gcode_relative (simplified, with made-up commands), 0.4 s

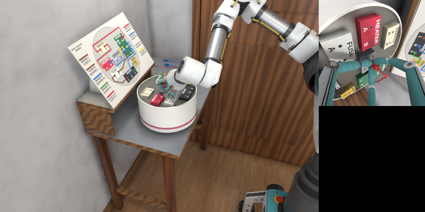R 669 -116 926, 51 -54 -67, 50 -45 74, 6, tips 0 -6 197, 9 5 198, -10 5 198. Base. Camera 351 764 1553, 29 -73 -61, -94 -32 -7

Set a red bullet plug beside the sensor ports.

G91 G1 X-0.1 Y0.8 Z5.3 A0.0 B0.0 C0.0 S10.7
M100 (thumb) 0.0 -3.8 0.2
M100 (index) 16.7 4.2 5.3
M100 (middle) -17.6 4.1 5.4
